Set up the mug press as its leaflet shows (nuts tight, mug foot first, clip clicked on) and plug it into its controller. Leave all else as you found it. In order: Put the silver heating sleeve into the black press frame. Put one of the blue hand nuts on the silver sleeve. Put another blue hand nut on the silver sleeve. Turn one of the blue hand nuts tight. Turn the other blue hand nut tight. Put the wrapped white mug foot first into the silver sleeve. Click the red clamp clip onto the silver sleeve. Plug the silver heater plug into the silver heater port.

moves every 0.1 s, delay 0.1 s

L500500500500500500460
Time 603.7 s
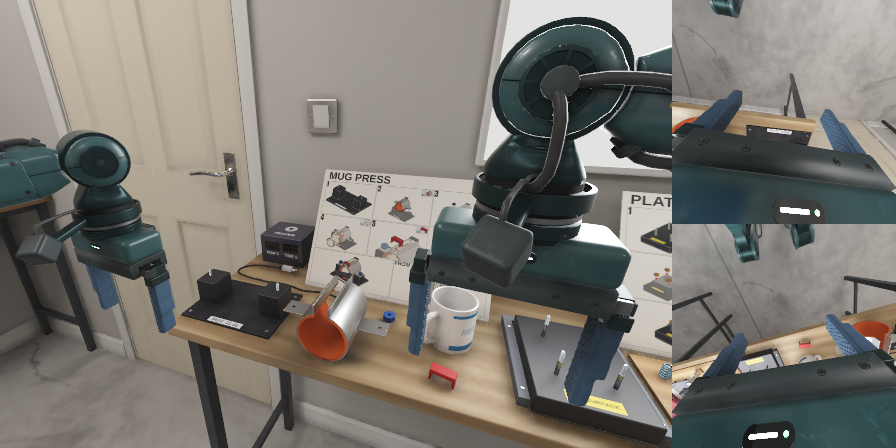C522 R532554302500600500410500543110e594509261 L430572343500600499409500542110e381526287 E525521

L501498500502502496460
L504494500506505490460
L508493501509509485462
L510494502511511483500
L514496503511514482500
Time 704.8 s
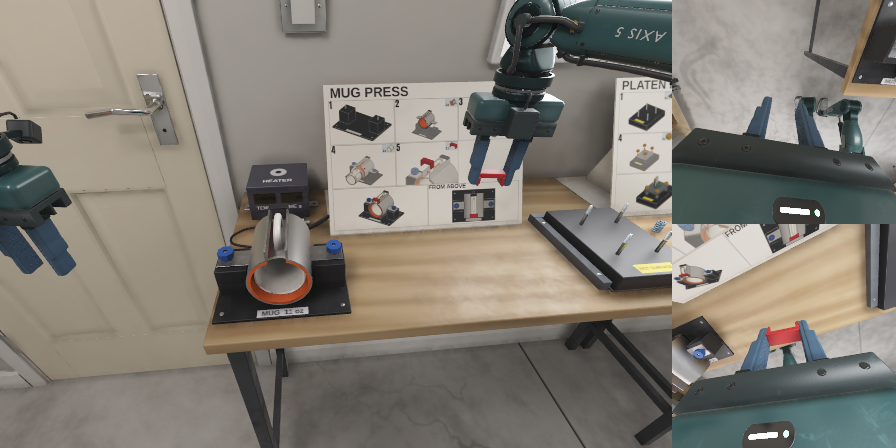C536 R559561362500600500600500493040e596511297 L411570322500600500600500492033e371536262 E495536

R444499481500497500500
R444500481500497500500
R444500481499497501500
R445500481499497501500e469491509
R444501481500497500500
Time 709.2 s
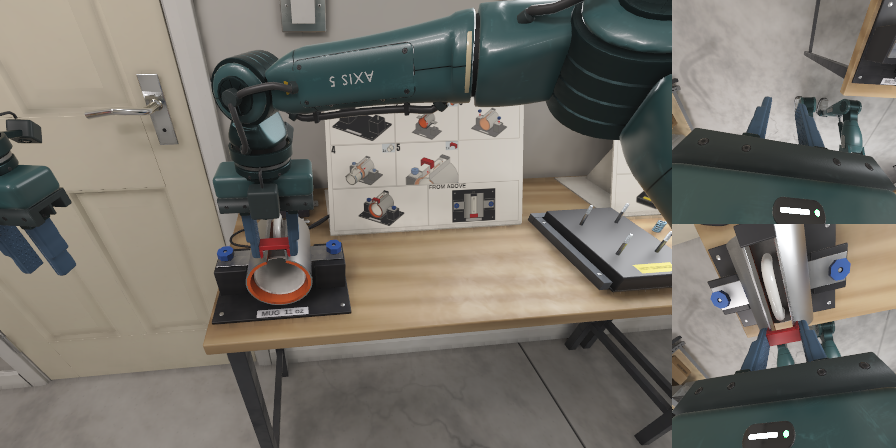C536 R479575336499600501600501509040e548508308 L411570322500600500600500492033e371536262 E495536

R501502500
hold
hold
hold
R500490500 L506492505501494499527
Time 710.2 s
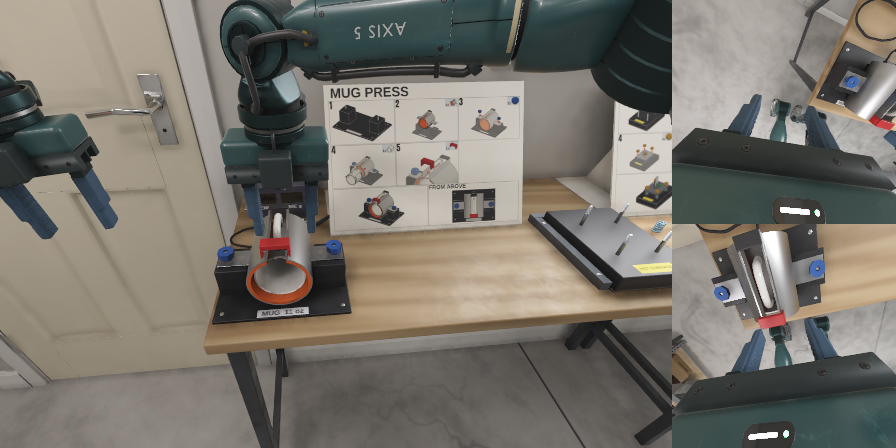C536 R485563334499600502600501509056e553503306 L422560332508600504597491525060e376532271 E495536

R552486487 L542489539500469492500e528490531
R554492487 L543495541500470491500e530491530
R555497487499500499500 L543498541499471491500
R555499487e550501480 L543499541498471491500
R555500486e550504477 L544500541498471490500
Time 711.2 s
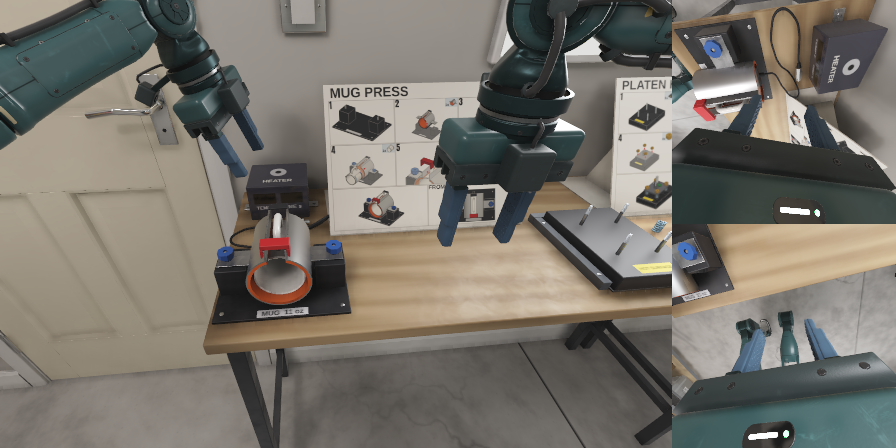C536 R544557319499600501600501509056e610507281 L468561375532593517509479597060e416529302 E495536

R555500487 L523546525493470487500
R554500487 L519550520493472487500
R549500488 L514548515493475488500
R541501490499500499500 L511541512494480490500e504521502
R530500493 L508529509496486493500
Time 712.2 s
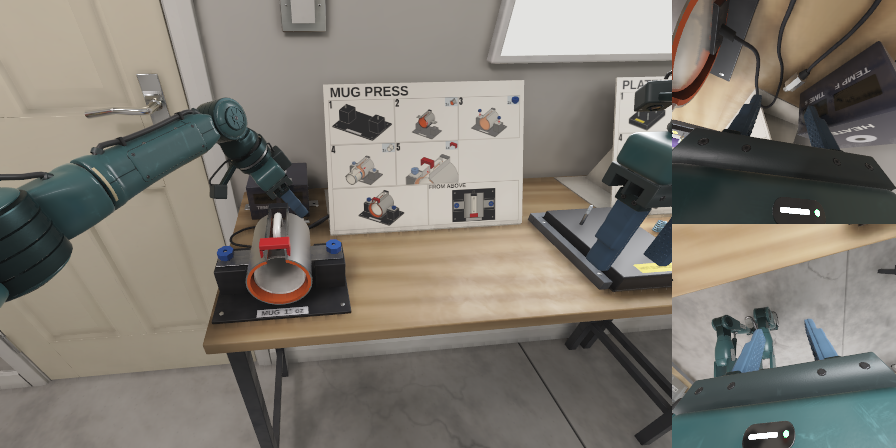C536 R575557310500600500600500509056e627525262 L480589386544586524452500588060e424545305 E495536

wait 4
L501499499
hold
hold
hold
L501510500
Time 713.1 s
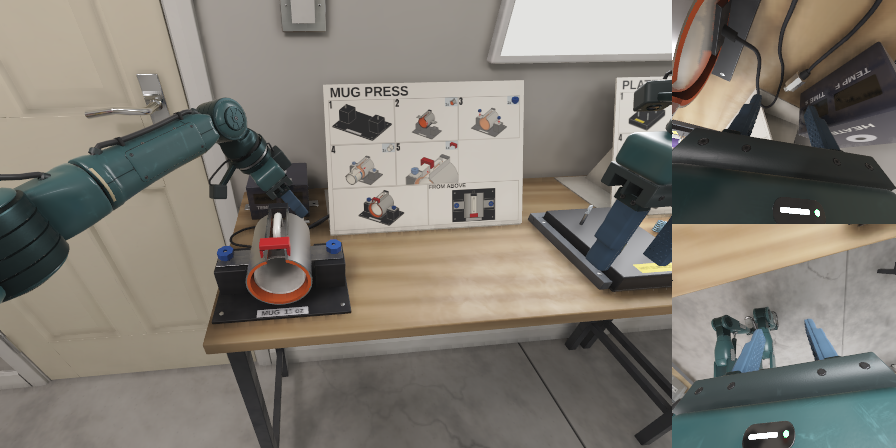C536 R575557310500600500600500509056e627525262 L480589386544587524452500588060e423545305 E495536

L502520501500499500500
L502527501
L501526501
L500522500
L500516500
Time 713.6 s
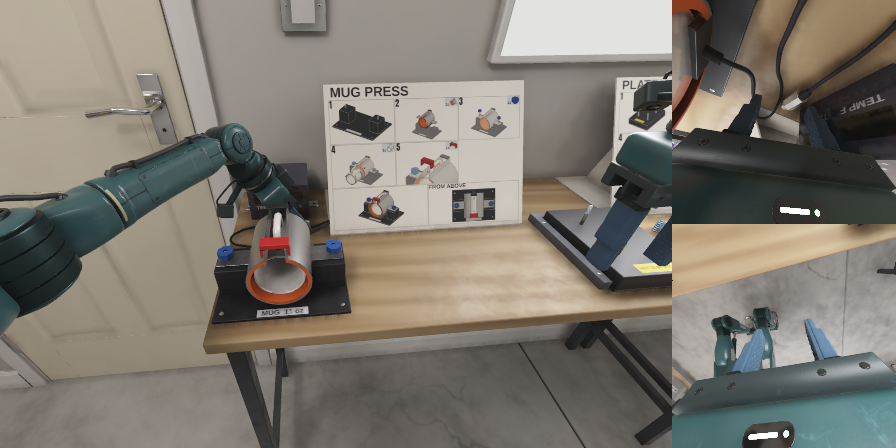C536 R575557310500600500600500509056e627525262 L480601386544587524452500588060e424551305 E495536

L500509500
hold
hold
L500500500499499500460
L500500500499499500460
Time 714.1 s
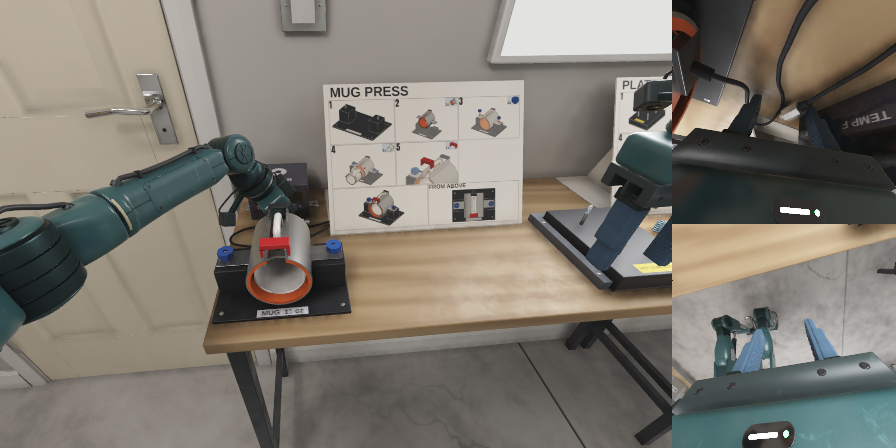C536 R575557310500600500600500509056e627525262 L480603386544587524451500587060e424553305 E495536

L500500500500500500460
hold
hold
L500500500500500500460
L500500500500500500460
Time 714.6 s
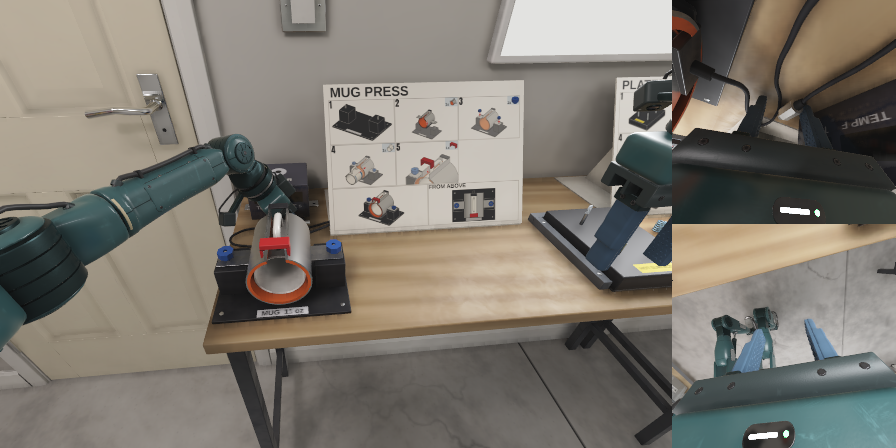C536 R575557310500600500600500509056e627525262 L480603386544587524451500587038e425552305 E495536

L500500500500500500461
hold
hold
hold
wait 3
L500488500501501501500
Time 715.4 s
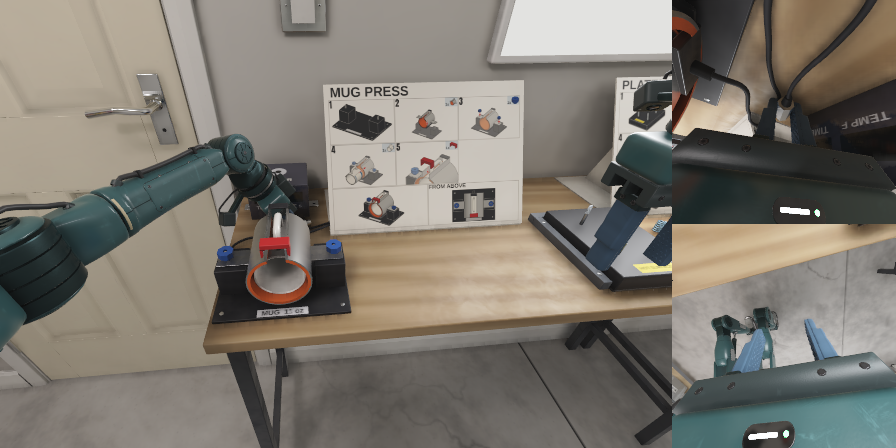C536 R575557310500600500600500509056e627525262 L480603386544587524451500587019e425552305 E495536

L500474500502502502500
L500460501506506503500e493479499
L499453501511510505500e489473499
L499445501515514508500
L499440501517517511500
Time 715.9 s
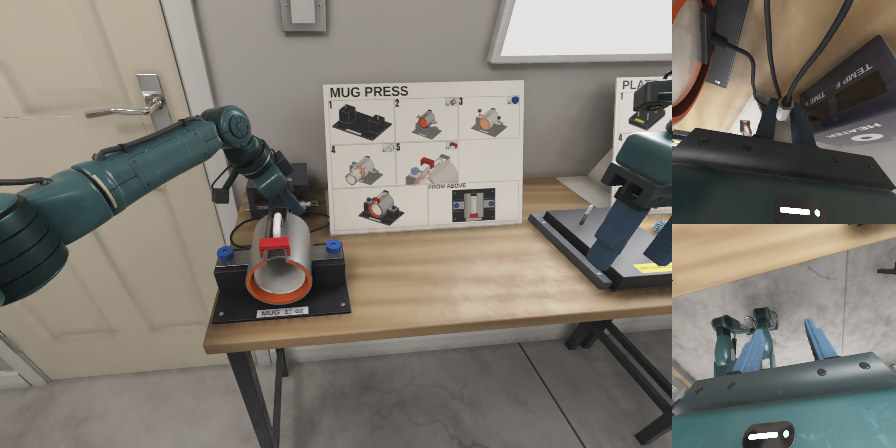C536 R575557310500600500600500509056e627525262 L480588386542586528459490590019e422545304 E495536

R501500500 L499439502518518513500
L499440502518517513500
L499440502518517514500
L499440500518517515500e502467495
L499445491518518517500e495469492
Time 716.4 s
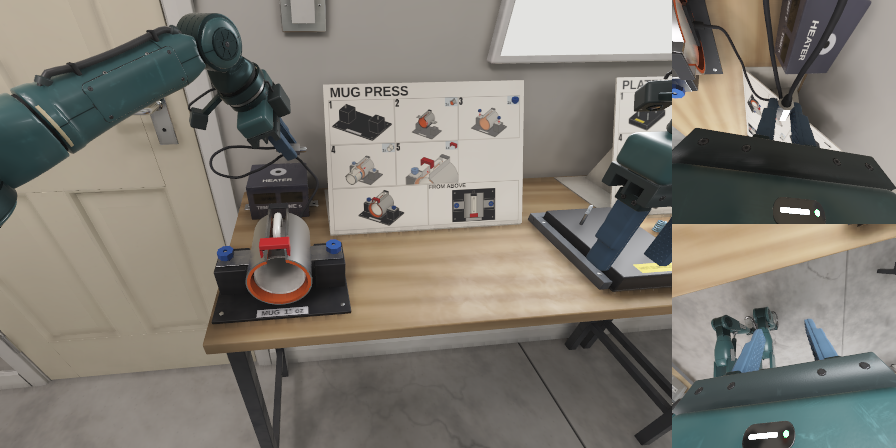C536 R575557310500600500600500509056e627525262 L479557388534583544494455589019e420529303 E495536

L497452481519519520500e484473487
L492469476520520522500e475480485
L490479480521521523500
L488482509521519523500
L488478540520517522500
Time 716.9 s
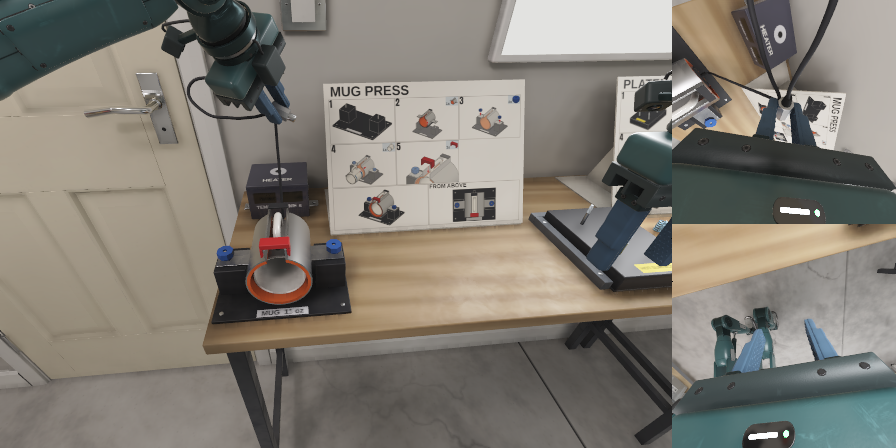C536 R575557310500600500600500509056e627525261 L477540379523578558544438565019e412518297 E495536

L488480559519516522500
L486481562522516523500
L500491493500499499500e498499499
L502482478498493492500e486494494
L499483489e492495496
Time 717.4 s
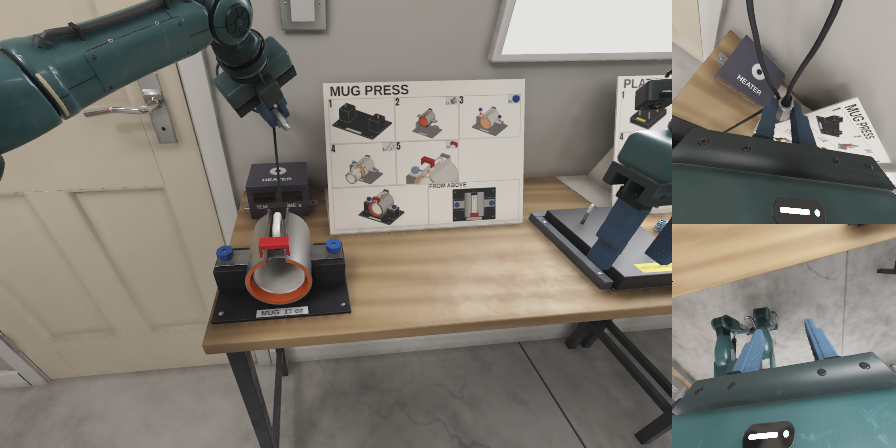C537 R575557310500600500600500509056e627525261 L474547393516578560573450546019e421521300 E495536

Le501499500
hold
hold
hold
hold
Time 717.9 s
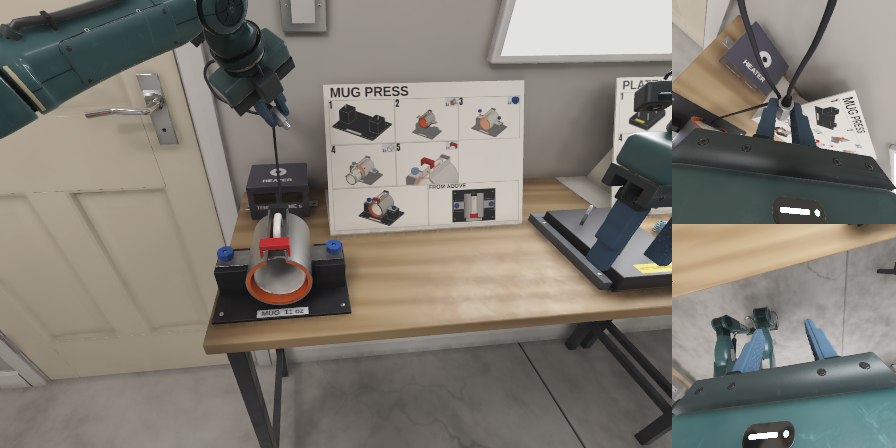C536 R575557310500600500600500509056e627525262 L474546390516579560571449548019e419521301 E495536

hold
hold
L497497500498493494500
L495505497491486489500
L494518493482480483500e504509503
L494531490475475478500e505514505
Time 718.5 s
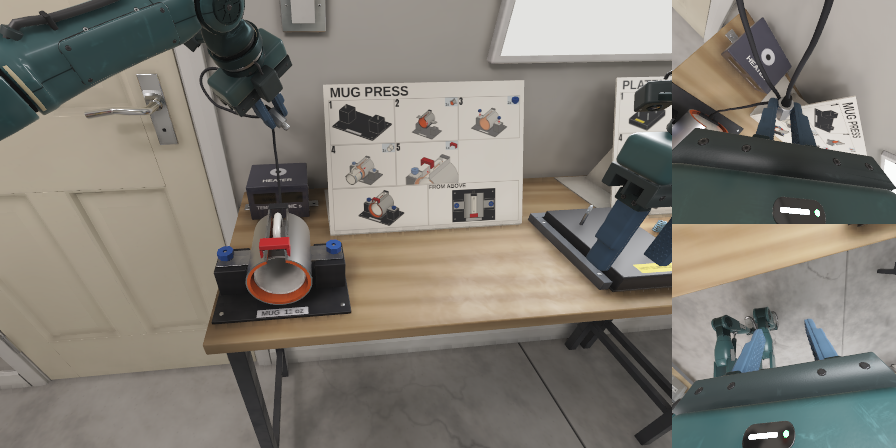C536 R575557310500600500600500509056e627525262 L473547389517582555559447561019e420523302 E495536

L495537489472472476500e504519505
L496541489472472476500e502520505
L497541489472473477500e500522503
L496539490473475478500e498524503
L498537491478480482500e495524501
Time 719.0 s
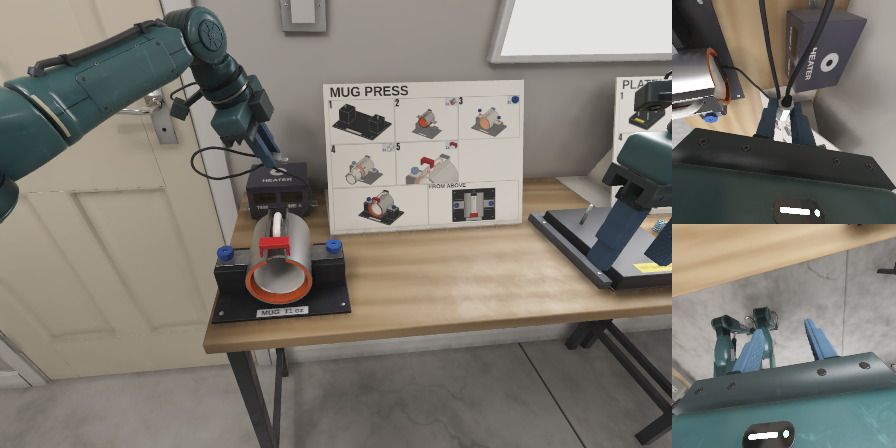C536 R575557310500600500600500509056e627525262 L471567383535591523500475597019e421533304 E495536

L498540494484485486500
L499540498491491492500
L499539501
L500537502500499500500
L501535501
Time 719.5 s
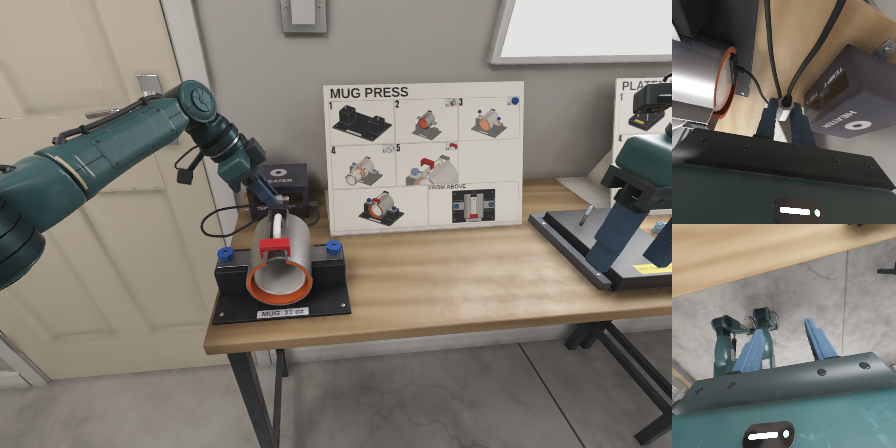C536 R575558310500600500600500509056e627525262 L470586381547587513478497598019e419544304 E495536

L500528501500500500500
L500521501
L500516501
L501513500500500500514
L500507500
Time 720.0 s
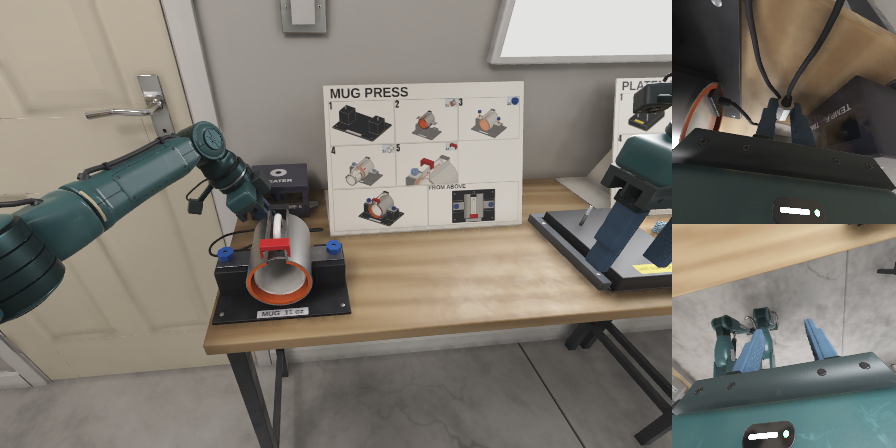C536 R575558310500600500600500509056e627525262 L470600382547587513478497598019e420552304 E495536

hold
hold
L500500500
hold
hold
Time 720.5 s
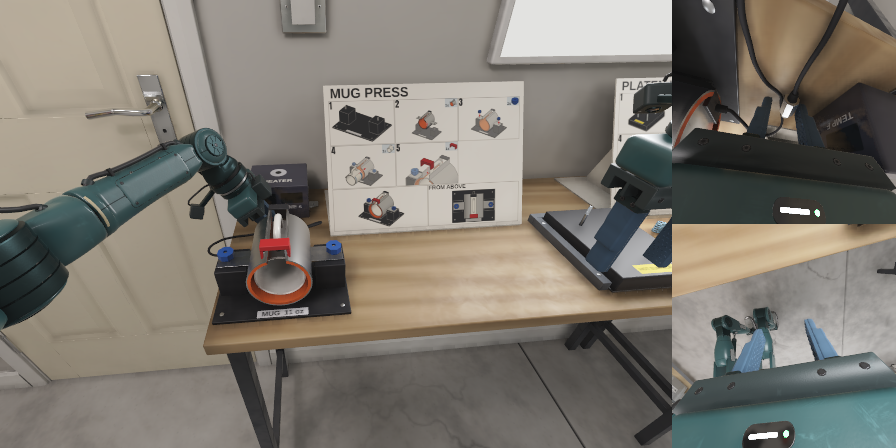C536 R575558310500600500600500509056e627525262 L470602382547587513478497598033e420553303 E495536

L500491500
L500482499
L500476499
L500475499e497485501
L499479499
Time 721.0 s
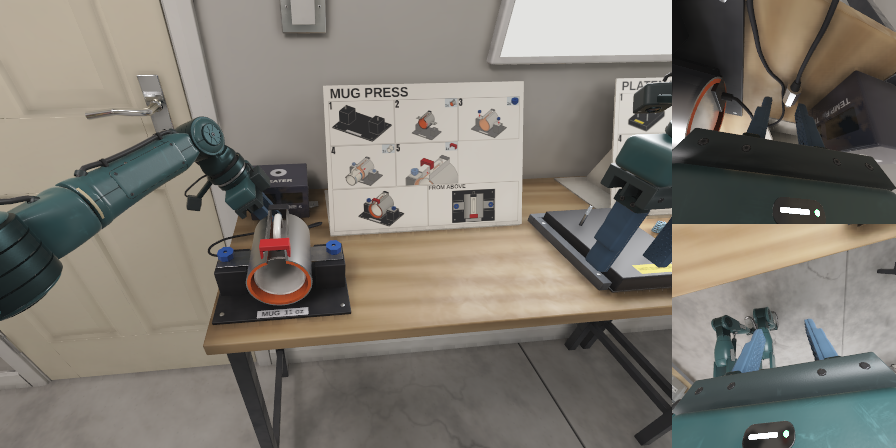C536 R575558310500600500600500509056e627525262 L470596382547587513478497598033e419550304 E495536

L499484499
L500491500
hold
hold
hold
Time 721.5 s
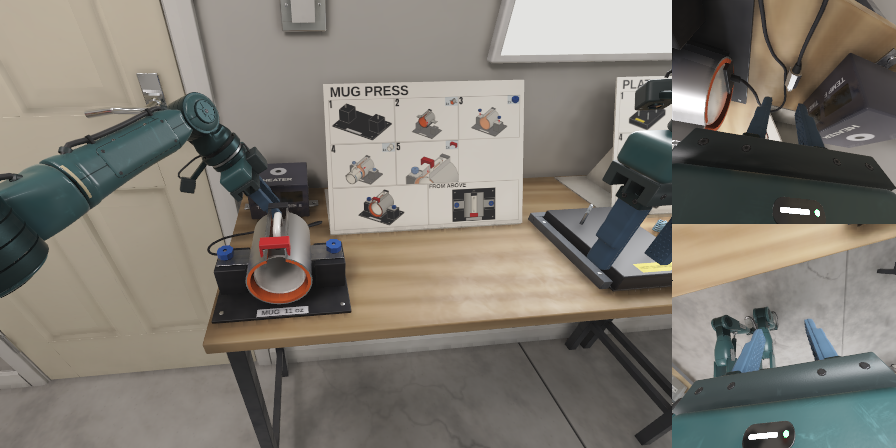C536 R575557310500600500600500509056e627525262 L470588381547587513478497598033e419545304 E495536

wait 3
L498508503499491499500
L496517507498483498500
L496524507498484498500
L497525504499490499500
L498522502500495500500
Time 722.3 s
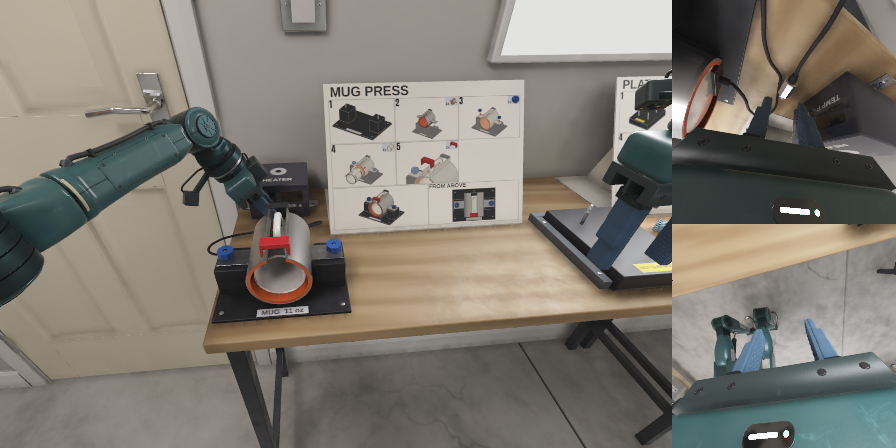C536 R575557310500600500600500509056e627525262 L469594384546587519462500592033e417548303 E495536

L499517501500498500467
L501510500
L501503500
hold
hold
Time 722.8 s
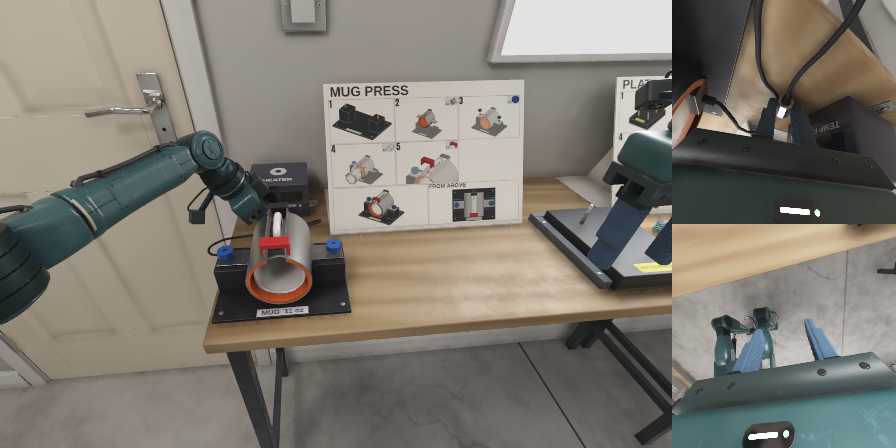C536 R575557310500600500600500509056e627525262 L469602384545587521458500591019e416552302 E495536

hold
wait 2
L500490499
L500480498
L500471497e494484499
L500470496e494482499
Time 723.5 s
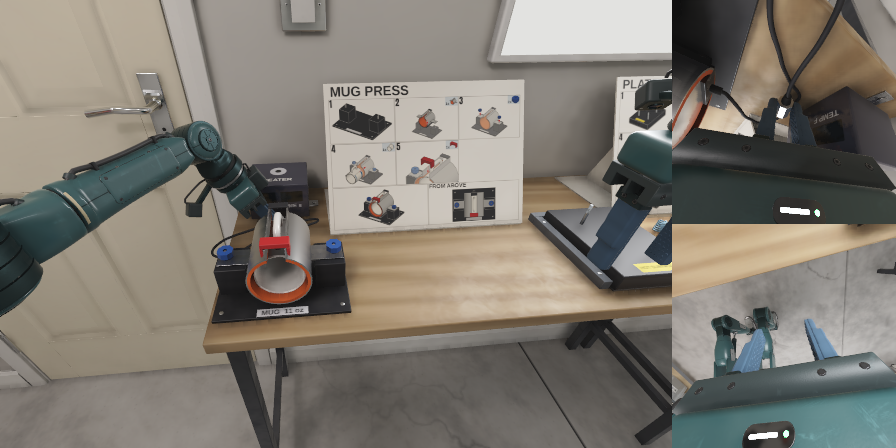C536 R575557310500600500600500509056e627525262 L469595383545587521458500591019e415549302 E495536

L500475497
L500483498
L500491499
hold
hold
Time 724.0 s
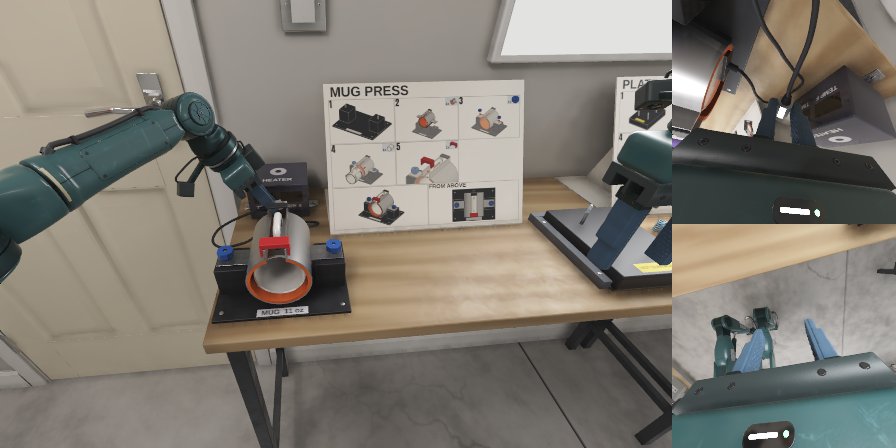C536 R575557310500600500600500509056e627525262 L469587382545587521458500591019e414544302 E495536

hold
hold
L500494502507506503500
L500487505514512507500
L499477507521519512500
L499473508526523516500
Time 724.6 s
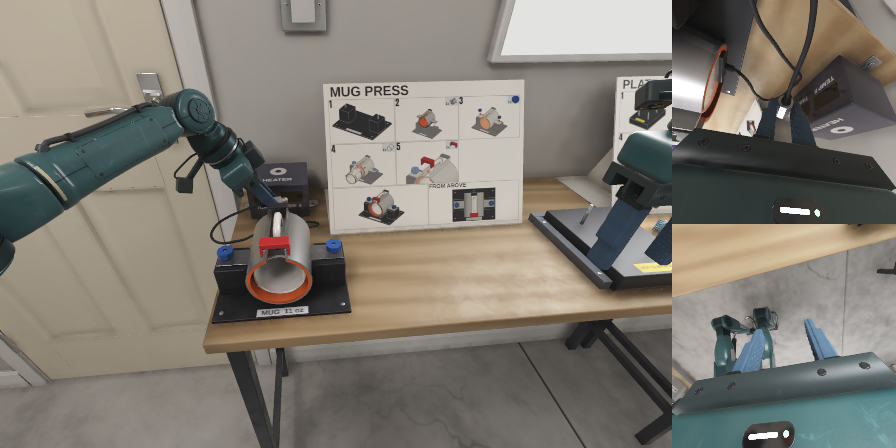C536 R575557310500600500600500509056e627525262 L469584383543586526466489593019e413543302 E495536

L498471510529526519500
L499473513528526521500e494484496
L499477517527525524500
L499481520526524526500
R500500500 L500486524524524528500
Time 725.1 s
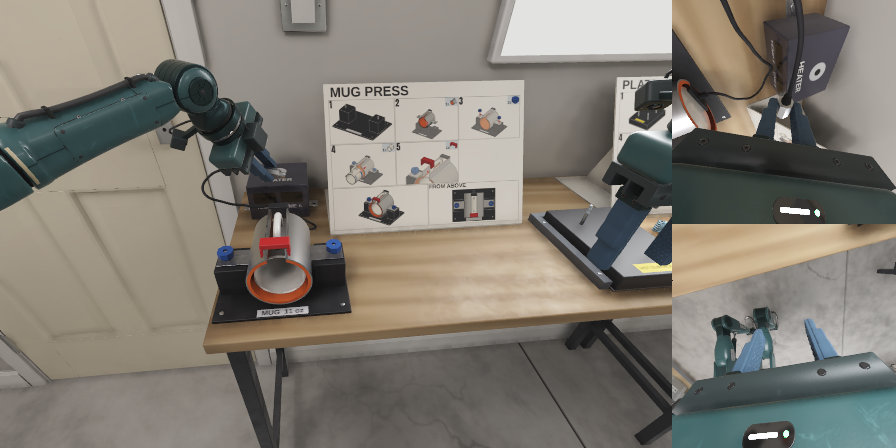C536 R575557310500600500600500509056e627525262 L468571390531581550520443579019e410536300 E495536

L499489528523522529500
L500493531522521531500
L500497533521520533500
L500500531520519535500e521495506
L499504527518517536500
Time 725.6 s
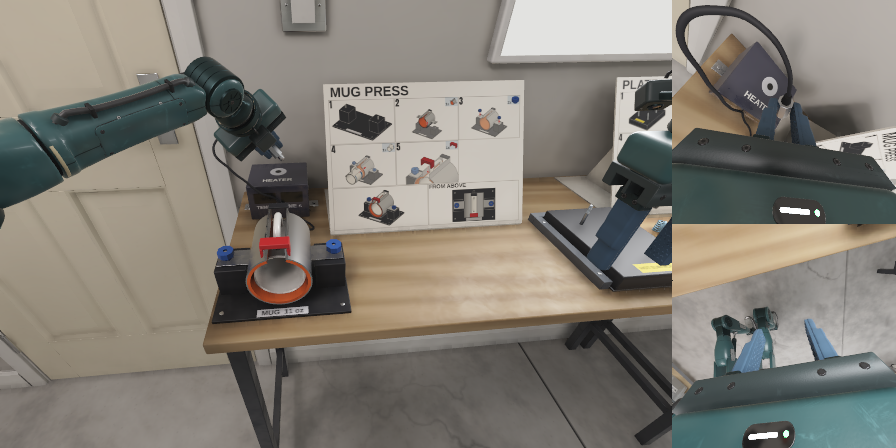C536 R575557310500600500600500509056e627525262 L468566405515568572577447534019e418534303 E495536

L498509518516515534500
L498514510512512530500
L499514505508508522500
L500510502505505514500
L499505500503502507500
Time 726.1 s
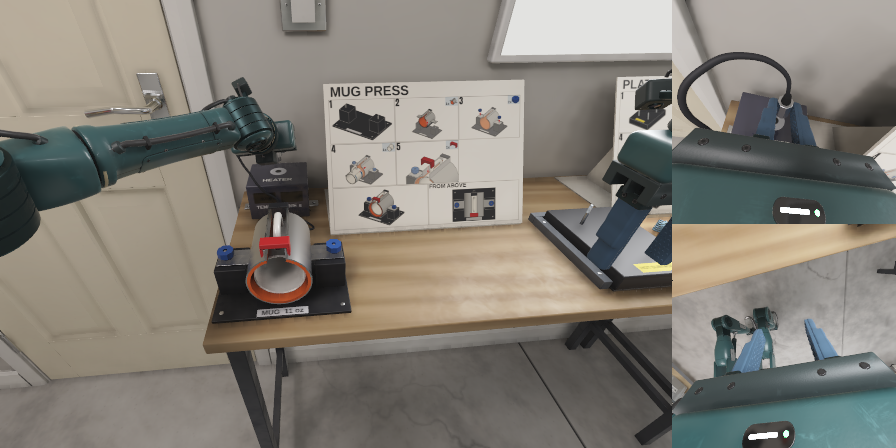C536 R575557310500600500600500509056e627525262 L468570413502552585600494502019e424534305 E495536

L499502500
hold
L500500500
hold
hold
hold
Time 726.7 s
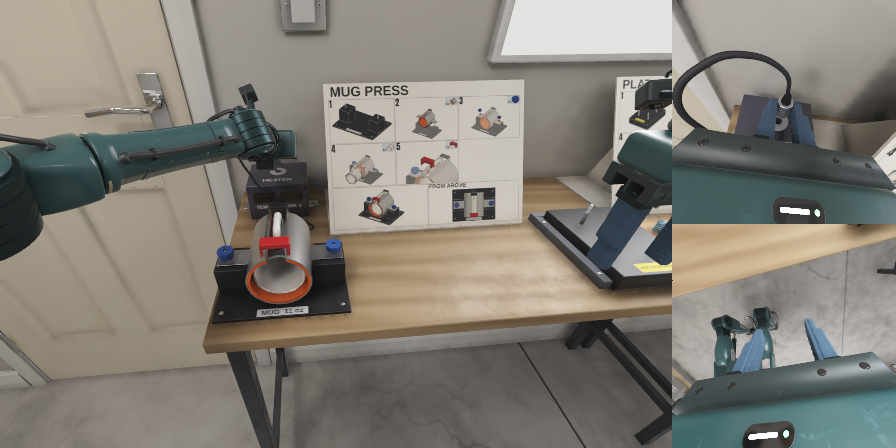C536 R575557310500600500600500509056e627525262 L467571413500550587600500500019e424534305 E495536

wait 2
L499504499500500501500
L499508498
L499510498500501501500
L500508499
L500508500
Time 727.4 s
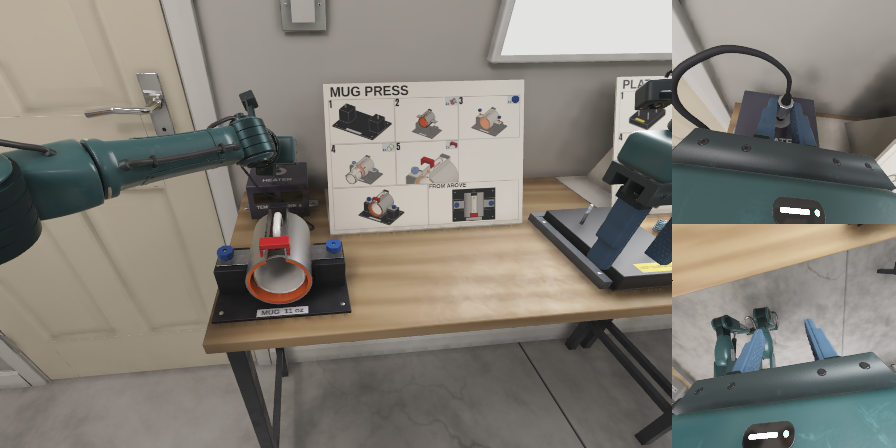C536 R575557310500600500600500509056e627525262 L467574412500550587600501499019e423535305 E495536

L500508500
L500508501
L499508501
L499507501
hold
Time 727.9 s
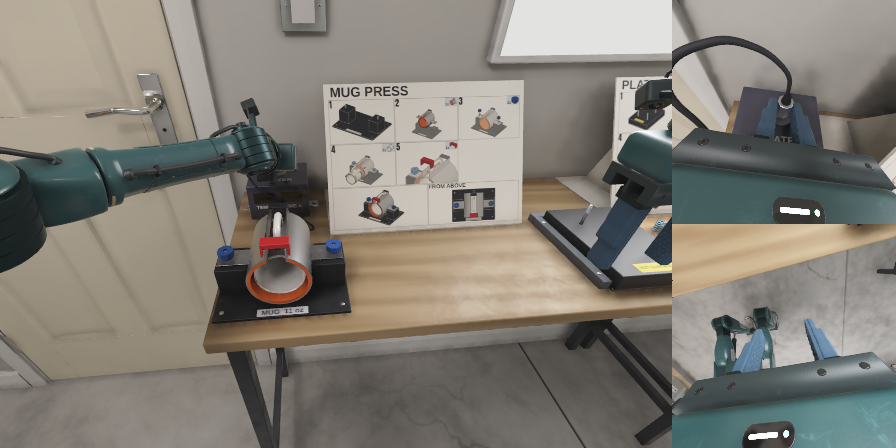C536 R575557310500600500600500509056e627525262 L467577413500549587600501499019e423537305 E495536

hold
L499509502
L500513502
L500516503
L499518503
L499517503
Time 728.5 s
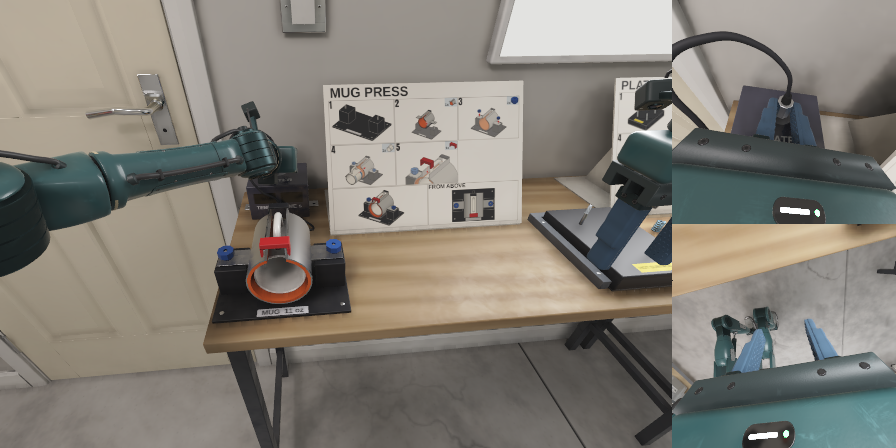C536 R575557311500600500600500509056e627525262 L467578413500548588600501499019e424538306 E495536

hold
hold
L499509502498500500500
L500504501499500500500
L500500500
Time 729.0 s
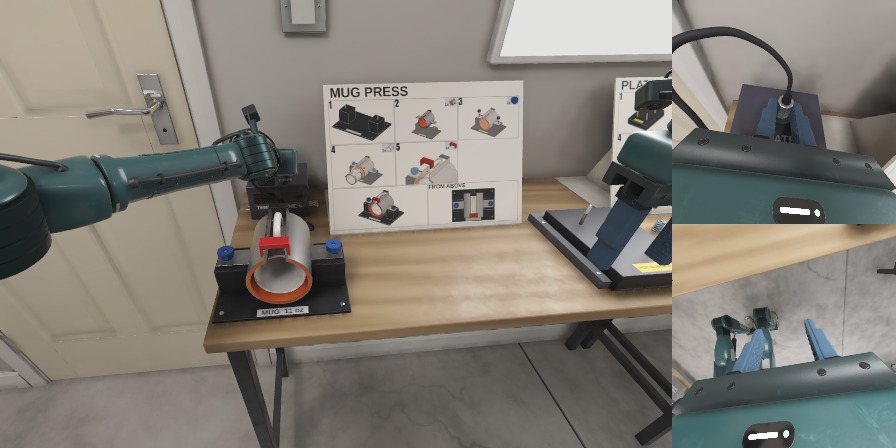C536 R575557311500600500600500509056e627525262 L467579413500548588600501499019e424539305 E495536

L500497500500500500500
hold
hold
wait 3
L500499500
L500501499502499499517
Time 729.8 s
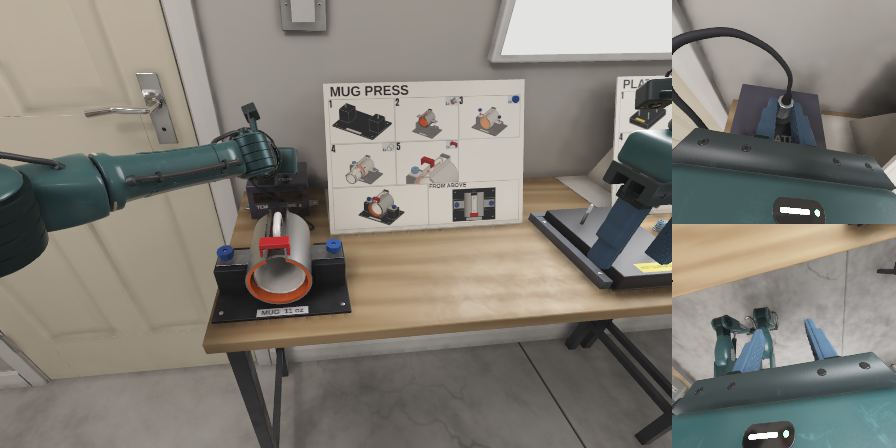C536 R575557310500600500600500509056e627525262 L467579413500548587600501499019e423538305 E495536

L500502499
hold
hold
L500501500
hold
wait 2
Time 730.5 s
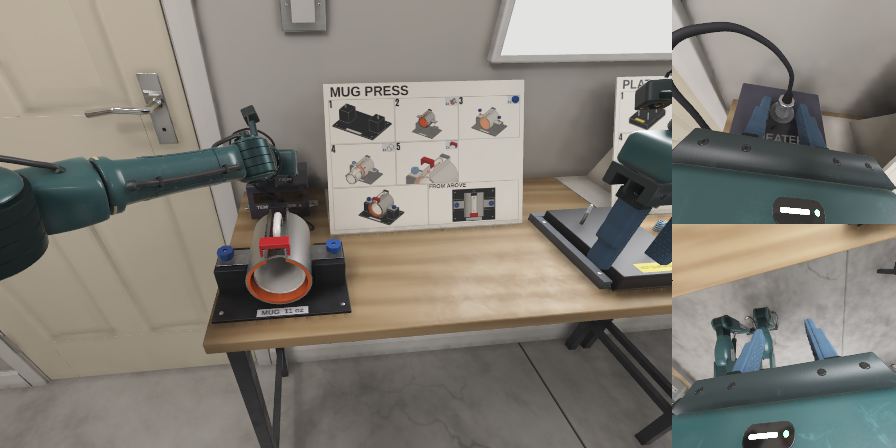C536 R575557310500600500600500509056e627525262 L467579413500547588600500500036e423539305 E495536

L500494492
L500487484
L500478477e481482493
L501475472e480478491
L501472468
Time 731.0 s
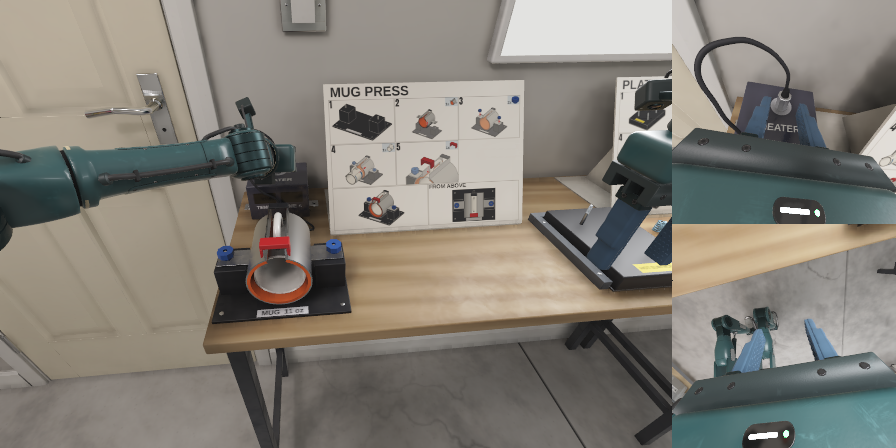C536 R575557310500600500600500509056e627525262 L467573405500547588600500500036e418535303 E495536

L502471466
L503469464
L504469464
L503471467
L502475472
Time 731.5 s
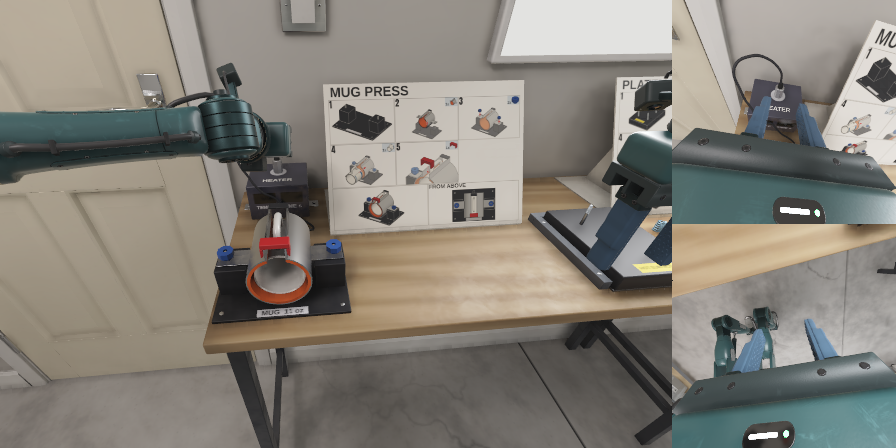C536 R575557310500600500600500509056e627525262 L469557387500547588600500500036e407524297 E495536

L502482479
L502488487
L501495494500500501500
hold
hold
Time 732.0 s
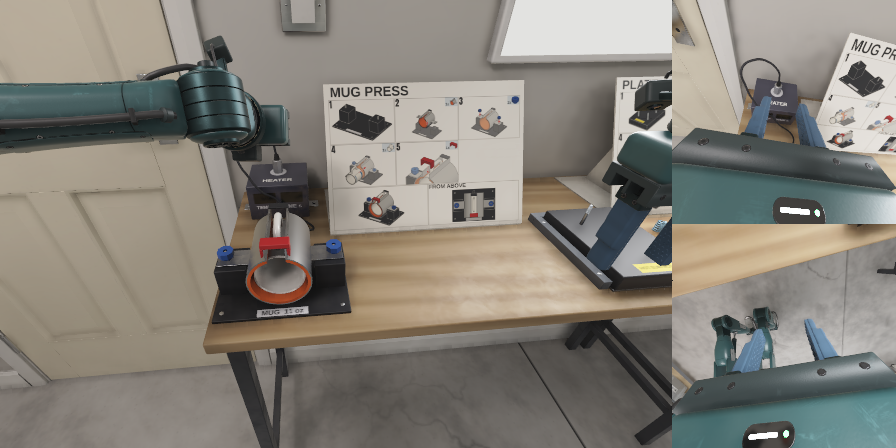C536 R575557310500600500600500509056e627525262 L469550379500547588600501500036e404519294 E495536

hold
hold
hold
hold
hold
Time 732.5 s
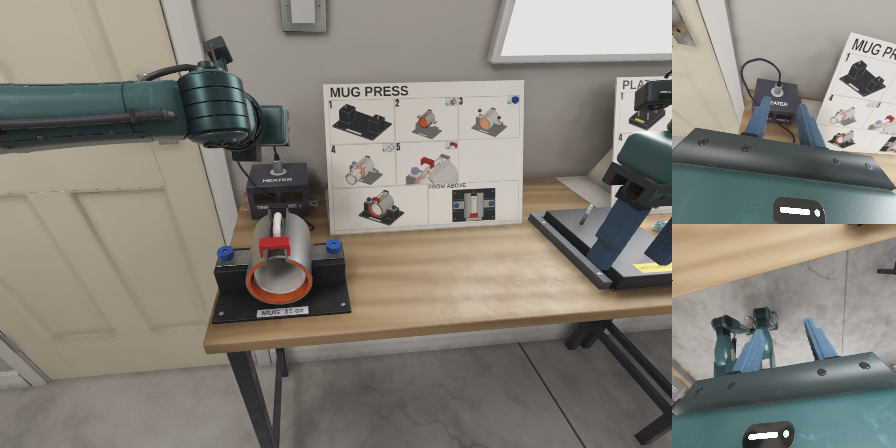C536 R575557310500600500600500509056e627525262 L469550379500547588600501500036e404519294 E495536

hold
hold
hold
hold
hold
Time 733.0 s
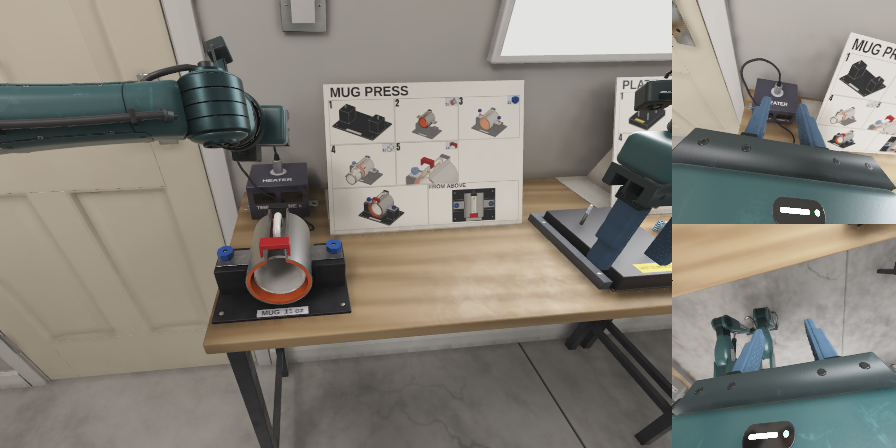C536 R575557310500600500600500509056e627525262 L469550379500547588600501500036e404519294 E495536

done
